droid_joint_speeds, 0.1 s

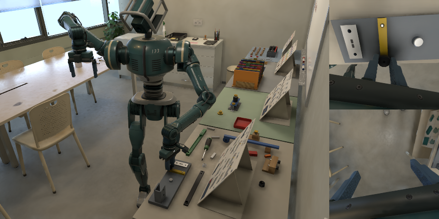R joints -20 138 36 107 -45 84 -142, 389 -253 485, 0 0 -100, 0 100 0, 110. L joints 50 28 -65 70 -123 81 96, 516 196 49, 0 -1 -100, 87 -50 0, 24. Torso joints 497. Base. Camera 1547 382 925, -87 -17 -46, -18 98 -3

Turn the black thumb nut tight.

[0.00, 0.00, 0.00, 0.00, 0.00, 0.00, 0.00, 0.00, 0.15, 0.08, -0.33, 0.08, 0.12, -0.16, -2.01, 0.85, 0.000, 0.000, 0.000, 0.00]
